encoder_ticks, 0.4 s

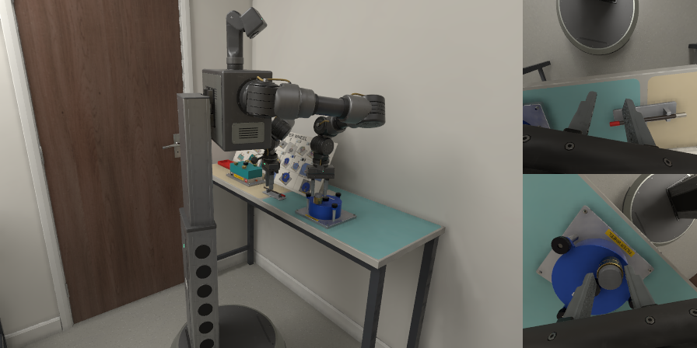R joints 85 11 -114 115 -70 -14 121, 387 -93 118, 0 0 -100, -95 31 0, 41. L joints 83 0 -131 137 -65 -34 -141, 248 128 94, 0 0 -100, 5 100 0, 37. Torso joints 907. Base. Camera -313 -1297 639, 33 89 -30, 94 -34 1
3016,2168,756,3355,1256,1886,3423,41,2990,2046,562,3608,1305,1662,449,37,907,0,0,2048

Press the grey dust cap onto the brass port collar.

3031,2174,764,3374,1247,1896,3438,46,2990,2046,562,3608,1305,1662,450,37,907,0,0,2048
